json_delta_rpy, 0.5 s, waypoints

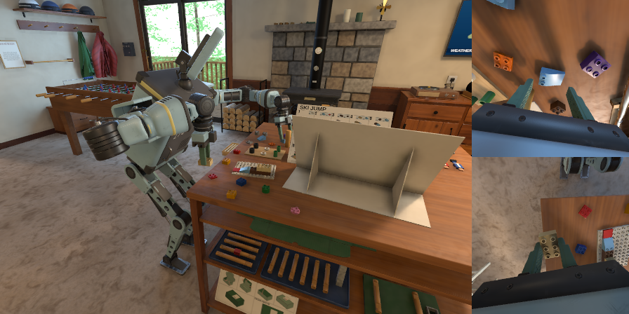R 401 -284 149, 1 1 -100, -19 98 1, 31. L 566 382 39, 24 -16 -96, 54 84 -1, 66. Base. Camera 829 -972 540, -36 83 -43, 92 40 0

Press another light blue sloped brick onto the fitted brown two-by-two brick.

{"right": {"position": {"x": 0.0, "y": 0.1, "z": -0.2}, "grip": 0.00}, "left": {"position": {"x": 0.0, "y": -0.1, "z": -29.2}}, "base": {"forward": -0.1, "left": -0.1, "turn_left": 0.0}}
